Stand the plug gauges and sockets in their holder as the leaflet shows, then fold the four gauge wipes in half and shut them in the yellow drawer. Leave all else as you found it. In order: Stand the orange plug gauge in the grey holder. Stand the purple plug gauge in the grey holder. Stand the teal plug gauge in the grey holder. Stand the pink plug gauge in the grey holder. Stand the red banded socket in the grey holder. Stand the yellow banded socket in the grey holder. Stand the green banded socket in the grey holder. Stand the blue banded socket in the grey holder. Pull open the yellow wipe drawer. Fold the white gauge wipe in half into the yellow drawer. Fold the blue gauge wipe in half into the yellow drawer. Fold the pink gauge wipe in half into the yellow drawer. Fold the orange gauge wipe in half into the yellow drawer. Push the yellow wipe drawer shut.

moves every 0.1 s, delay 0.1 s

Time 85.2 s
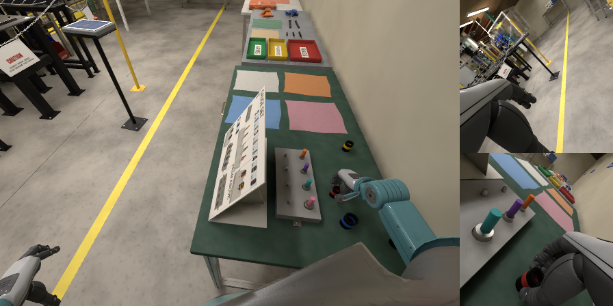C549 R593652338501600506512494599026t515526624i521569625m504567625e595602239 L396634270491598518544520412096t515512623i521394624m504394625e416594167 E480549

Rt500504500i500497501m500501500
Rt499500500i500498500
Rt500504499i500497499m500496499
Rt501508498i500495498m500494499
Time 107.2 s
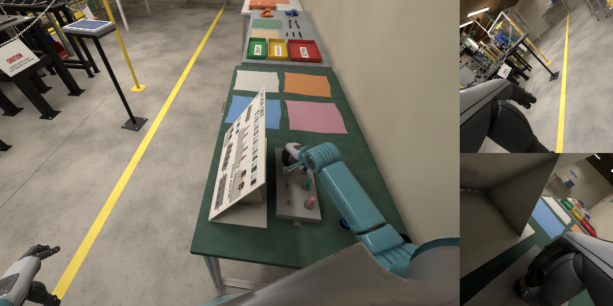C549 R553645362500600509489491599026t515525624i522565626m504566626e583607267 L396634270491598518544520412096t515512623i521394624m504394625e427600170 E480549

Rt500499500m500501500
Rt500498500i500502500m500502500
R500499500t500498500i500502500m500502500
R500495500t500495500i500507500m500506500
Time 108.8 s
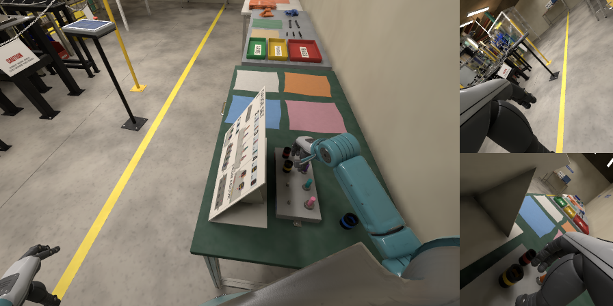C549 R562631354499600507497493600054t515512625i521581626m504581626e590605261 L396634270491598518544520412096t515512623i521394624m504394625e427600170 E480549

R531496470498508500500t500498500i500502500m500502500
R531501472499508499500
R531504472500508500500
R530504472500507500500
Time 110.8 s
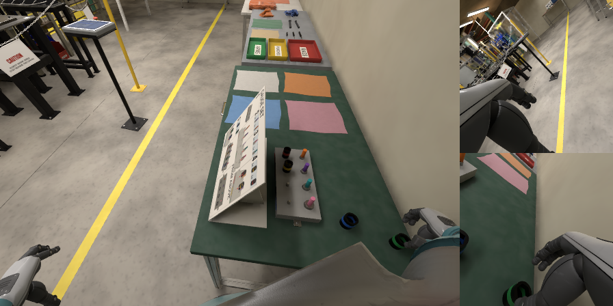C549 R627640297503600505548494588057t515511625i521583626m504583626e593585204 L396634270491598518544520412096t515512623i521394624m504394625e427600170 E480549

hold
hold
hold
R499506500t500503500i500499500m500499500
R499512499t501507499i500496499m500497499
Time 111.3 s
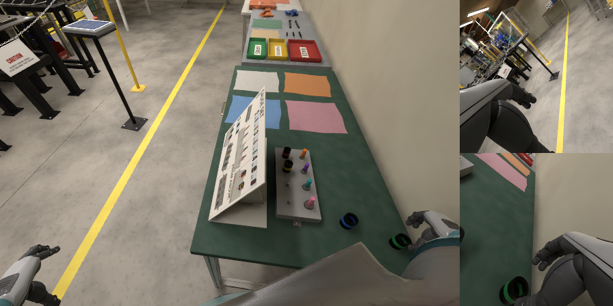C549 R627640297503600505548494588057t515511625i521583626m504583626e593585205 L396634270491598518544520412096t515512623i521394624m504394625e427600170 E480549

R499514499t500502500i500499500m500499500
R499514499t500501500i500498500m500498500
R499514500t500499500
R500514500
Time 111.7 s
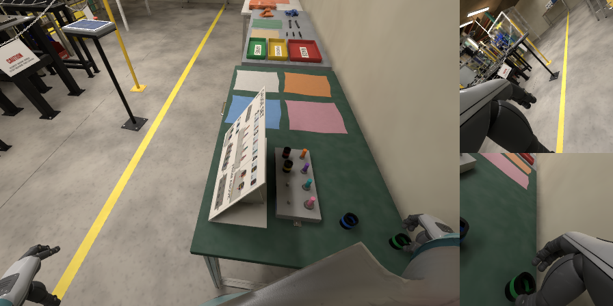C549 R627646296503600505548494588052t515514624i521581625m504581625e591587205 L396634270491598518544520412096t515512623i521394624m504394625e427600170 E480549

R500513500
R500512500
R500507500
R500503500
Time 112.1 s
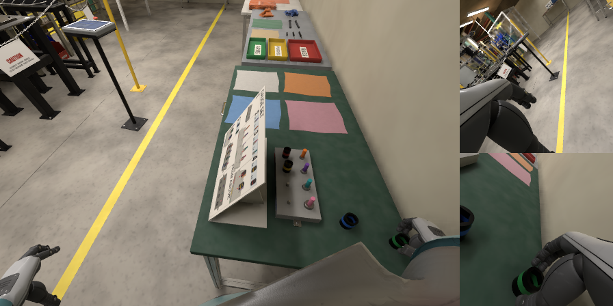C549 R627651296503600505548494588051t515514624i521580625m504580625e590589206 L396634270491598518544520412096t515512623i521394624m504394625e427600170 E480549

hold
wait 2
Rt500505500i500495500m500495500
hold
Ri500495500m500495500
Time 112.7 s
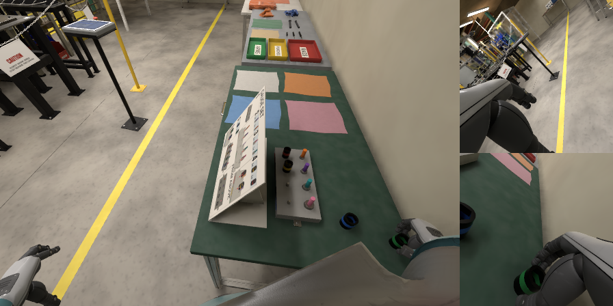C549 R627652297503600505548494588046t515516624i521577625m504577625e590589206 L396634270491598518544520412096t515512623i521394624m504394625e427600170 E480549

Rt500504500i500495500m500495500
Ri500495500m500495500
Rt500503500i500495500m500495500
Rt500504500i500495500m500498500
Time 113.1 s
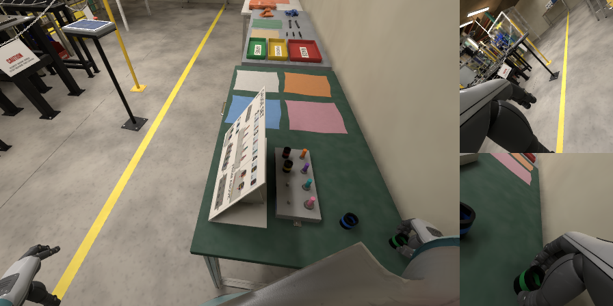C549 R627652297503600505548494588036t515521624i521571626m504572626e590589206 L396634270491598518544520412096t515512623i521394624m504394625e427600170 E480549

Ri500499500m500500499
Rt500504500i500501500m500501500
Rt499500500i500498500m500499500
Rt500503499i500494499m500497500
Rt500504499i500493499
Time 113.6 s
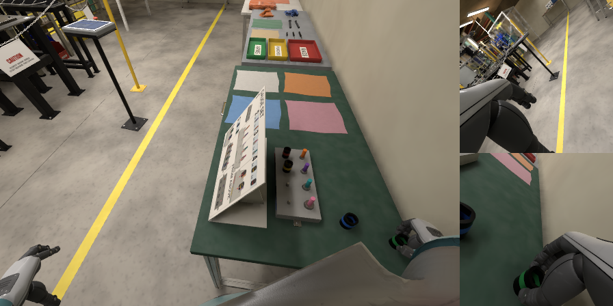C549 R627652297503600505548494588032t515523624i521570626m504571625e590589206 L396634270491598518544520412096t515512623i521394624m504394625e427600170 E480549

Rt500506499m500497499
Rt501508498i500494498
Ri500494498
Rt501509498i500493498m500497499
hold
R500498500t501510498m500496499
R500492500i499492498
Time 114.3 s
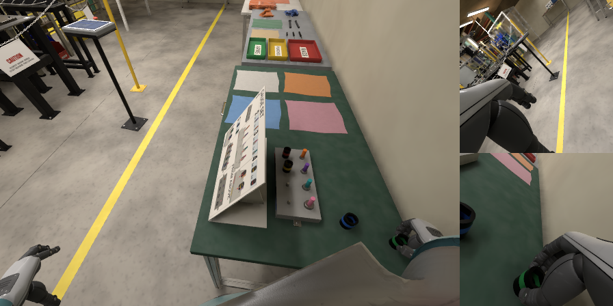C549 R627652297503600505548494588030t516524624i522568625m504569625e590589206 L396634270491598518544520412096t515512623i521394624m504394625e427600170 E480549

R500485501
R497479503
R494476505500498500500t501512498
R492475506t501513497i500491498m500496499
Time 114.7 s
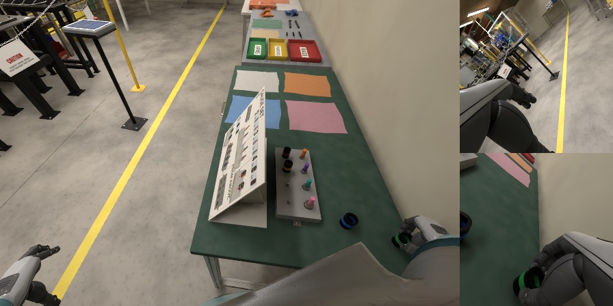C549 R626645297503600505548494588029t516524624i521567625m504569625e591587205 L396634270491598518544520412096t515512623i521394624m504394625e427600170 E480549

R490476508500497500500
R482482515500495500500
R473489523500493501500
R468492527500491501500
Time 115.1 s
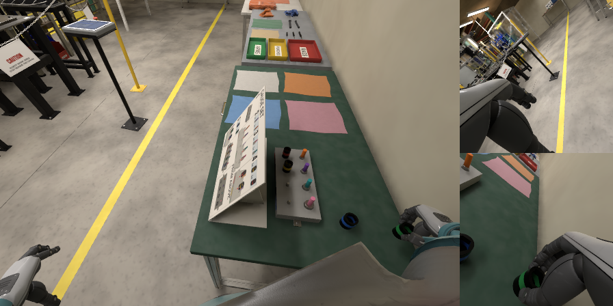C549 R620637302502600506542494590029t516524624i521567625m504569625e594587208 L396634270491598518544520412096t515512623i521394624m504394625e427600170 E480549

R467492527500491500500
R467491526500491500500
R467491526500491500500
R468492527500491500500
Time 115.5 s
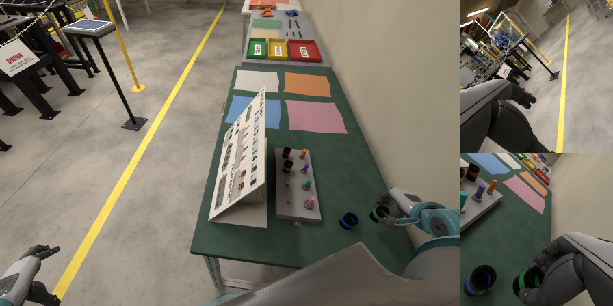C549 R606634313502600506530494595029t516524624i522567625m504569625e596591216 L396634270491598518544520412096t515512623i521394624m504394625e427600170 E480549

R468492527500491500500
R468492526500492500500
R467492525500492501500
R465494523500491501500
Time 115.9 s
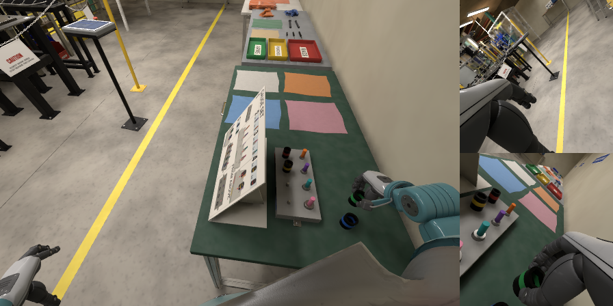C549 R593631324501600506519494598029t516524624i522567625m504569625e598596228 L396634270491598518544520412096t515512623i521394624m504394625e427600170 E480549

R464497520501491500500
R464498518501491500500
R464499517500491501500
R464499517500491500500
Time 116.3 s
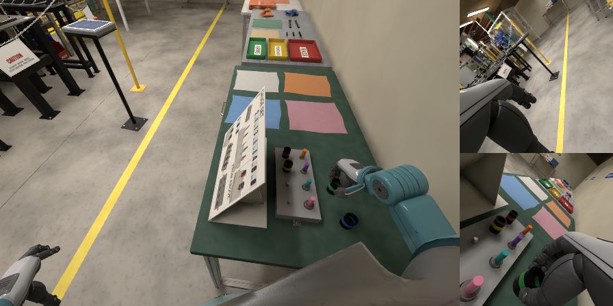C549 R578629333500600506506494600029t516524624i522567625m504569625e597600239 L396634270491598518544520412096t515512623i521394624m504394625e427600170 E480549

R463498517500491500500
R463498517500491500500
R464499517500491501500
R465504515500492501500
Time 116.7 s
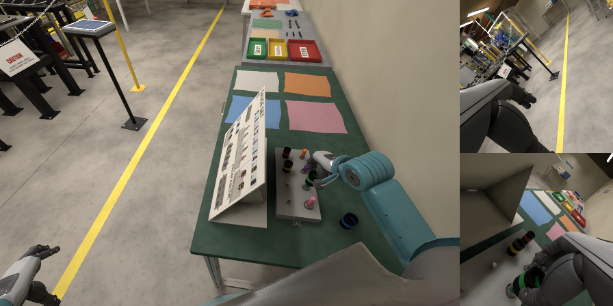C549 R562629340500600506493494600029t516524624i522567625m504569625e594603251 L396634270491598518544520412096t515512623i521394624m504394625e427600170 E480549

R467508511500494500500
R479506506
R492501502
hold
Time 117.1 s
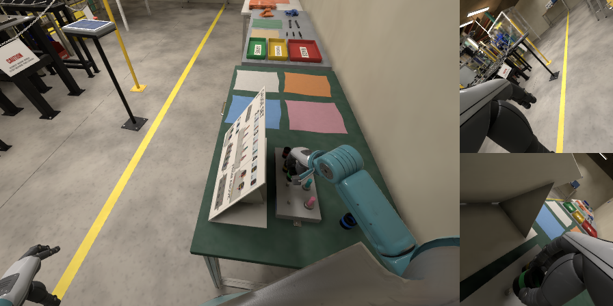C549 R551631344499600506486494599029t516524624i522567625m504569625e590605256 L396634270491598518544520412096t515512623i521394624m504394625e427600170 E480549

hold
hold
R500506501
R501512501
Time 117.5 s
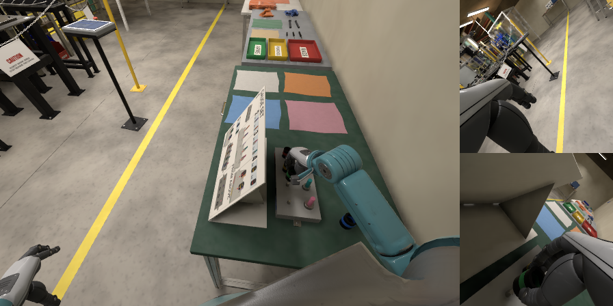C549 R551632344499600506486494599029t516524624i522567625m504569625e590606256 L396634270491598518544520412096t515512623i521394624m504394625e427600170 E480549

R501515501499500500500
R501514502
R500513502
R500511500
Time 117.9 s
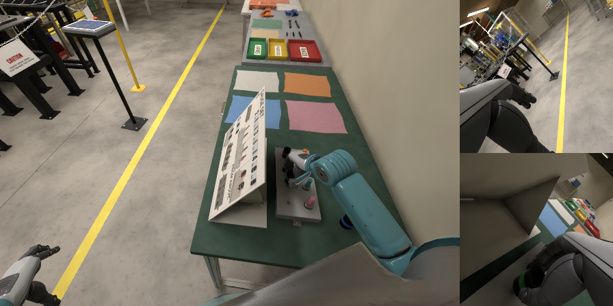C549 R552638344499600505486495599029t516524624i522567625m504569625e589606255 L396634270491598518544520412096t515512623i521394624m504394625e427600170 E480549

R500508499
R500506500
R500504500
R500503500
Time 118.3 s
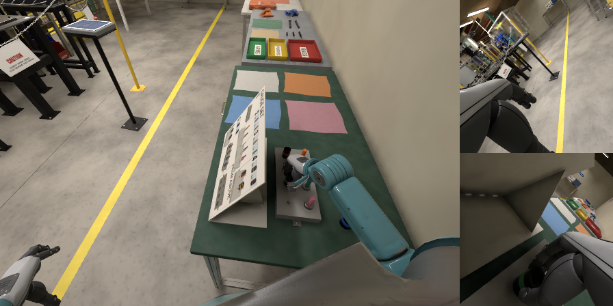C549 R551641345499600505486495599029t516524624i522567625m504569625e588606254 L396634270491598518544520412096t515512623i521394624m504394625e427600170 E480549

R500504500
R500504500
hold
hold
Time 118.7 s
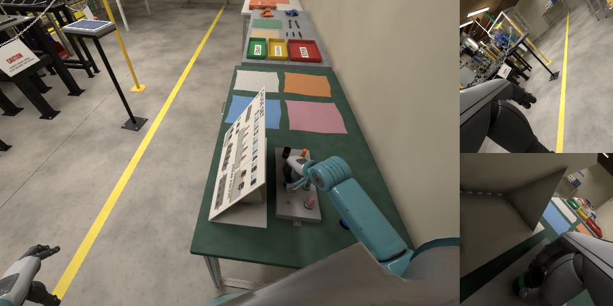C549 R552643345499600505486495599029t516524624i522567625m504569625e588606254 L396634270491598518544520412096t515512623i521394624m504394625e427600170 E480549

hold
R500501500
R500503500
R500505500
R500505500
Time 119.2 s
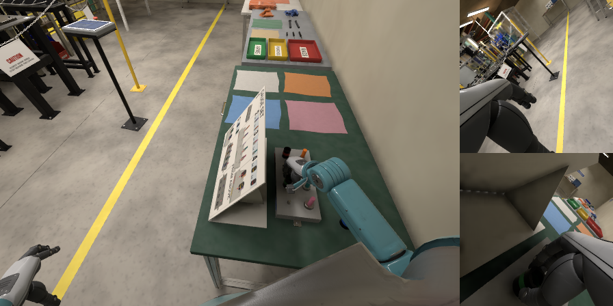C549 R551644345499600505486495599029t516524624i522567625m504569625e588606254 L396634270491598518544520412096t515512623i521394624m504394625e427600170 E480549

hold
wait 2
R501501500499500500500t501507499i499496499m500498499
R501500500t500501500i500500501m500500501
R501499500t500499500i500501500m500501500
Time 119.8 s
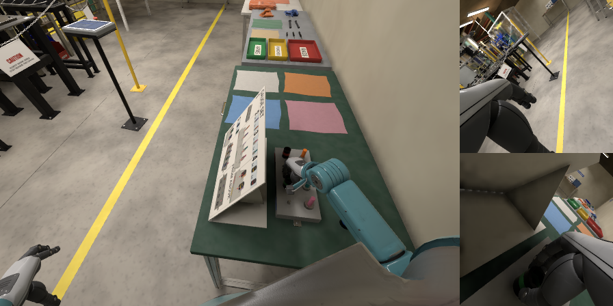C549 R551645345499600504486495599030t516524624i521568625m504569625e588606254 L396634270491598518544520412096t515512623i521394624m504394625e427600170 E480549

Rt500498500i500501500m500502500
R500500500i500502499m500502499
R500499500t500498500i500503500m500503500
R500495500t499492500i500509500m500508500
R500490500t499493500
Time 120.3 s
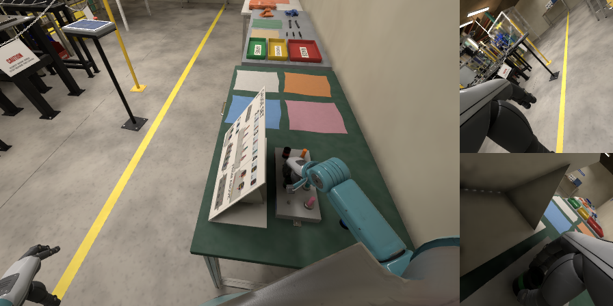C549 R552644344499600504486496599036t516521624i522571625m504572625e588606254 L396634270491598518544520412096t515512623i521394624m504394625e427600170 E480549

R500485500
R500482500t500499500
R500481500
R500482500
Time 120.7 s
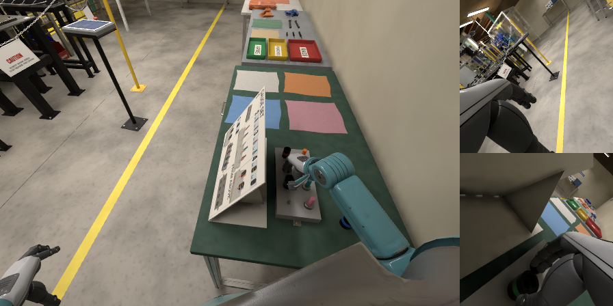C549 R552638344499600504486496599049t515515624i521578626m504579625e589606256 L396634270491598518544520412096t515512623i521394624m504394625e427600170 E480549

R500488500
hold
hold
hold
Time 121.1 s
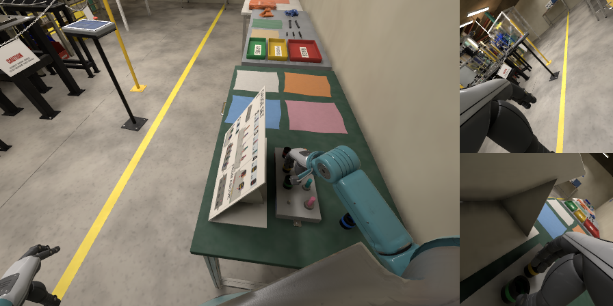C549 R552634344499600504486496599049t515515624i521578626m504579625e590605257 L396634270491598518544520412096t515512623i521394624m504394625e427600170 E480549

R512499491501503500500t500495500i500505500m500505500
R525497482501506500500t500494500i500506500m500506500
R532496477501507500500
R533497476501507500500t500498500i500501500m500501500
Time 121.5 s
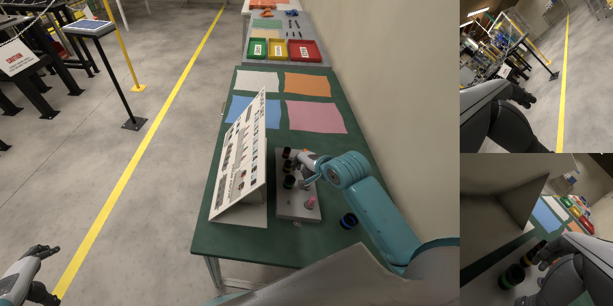C549 R560633339499600506492494600059t515510624i522584626m504584625e593604248 L396634270491598518544520412096t515512623i521394624m504394625e427600170 E480549

R533500476500508500500t500498500i500502500m500501500
R533502475500509500500m500501500
R532503474500510500500
R532503473500510499500
